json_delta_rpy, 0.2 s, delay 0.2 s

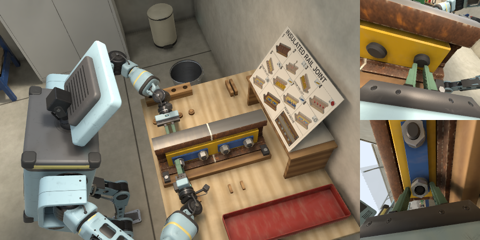R 457 -77 102, -2 100 0, 13 1 -99, 49. L 457 75 97, 2 -90 -43, -100 -3 1, 16. Base. Camera 458 -764 1316, 4 61 -79, 97 -21 -12

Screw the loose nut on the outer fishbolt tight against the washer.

{"right": {"position": {"x": -0.1, "y": -0.2, "z": -1.3}, "rotation": {"roll": 0.3, "pitch": -23.9, "yaw": -0.2}}}
